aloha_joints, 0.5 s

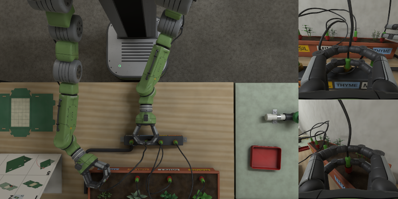R joints 7 20 32 30 116 -62 7, 758 -83 149, 71 71 5, 71 -70 -3, 0, tips 19 -8 130, 18 6 130, -18 11 129, -18 -12 129. L joints -21 -35 58 57 52 29 25, 605 90 95, 100 0 7, 0 -100 1, 0, tips 19 9 130, 18 -5 130, -18 -12 129, -18 11 129. Torso joints 676. Base. Camera 420 132 1183, -2 -2 -100, 0 100 -2
[-0.368, -0.604, 1.010, 0.997, 0.907, 0.498, 0.441, 0.00, 0.019, 0.009, 0.130, 0.018, -0.005, 0.130, -0.018, -0.012, 0.129, -0.018, 0.011, 0.129, 0.124, 0.353, 0.554, 0.529, 2.028, -1.084, 0.115, 0.00, 0.019, -0.008, 0.130, 0.018, 0.006, 0.130, -0.018, 0.011, 0.129, -0.018, -0.012, 0.129, 0.676, 0.000, 0.000, 0.000]

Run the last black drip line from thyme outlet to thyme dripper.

[-0.370, -0.644, 1.062, 0.992, 0.962, 0.484, 0.390, 0.00, 0.018, -0.008, 0.118, 0.018, 0.019, 0.110, -0.018, 0.013, 0.111, -0.018, -0.013, 0.111, 0.123, 0.310, 0.606, 0.552, 1.981, -1.076, 0.177, 0.00, 0.019, 0.009, 0.117, 0.018, -0.021, 0.109, -0.018, -0.013, 0.112, -0.018, 0.013, 0.111, 0.674, 0.000, 0.000, 0.000]
